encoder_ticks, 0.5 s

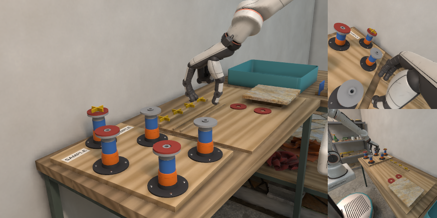R joints -9 -4 131 -30 22 30, 557 73 1014, 0 2 -100, 100 -9 0, 59, tips 21 26 177, 34 106 178, 9 107 178, -14 57 94, -30 55 85. Torso joints 541. Base. Camera 151 1050 1355, 47 -81 -34, -87 -49 -4
1943,2001,3534,1704,2298,2393,59,21,26,177,34,106,178,9,107,178,-14,57,94,-30,55,85,541,0,0,2048

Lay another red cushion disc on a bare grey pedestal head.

2157,2020,3536,2103,2243,1866,59,22,27,177,33,107,178,9,107,178,-14,57,94,-30,56,85,541,0,0,2048
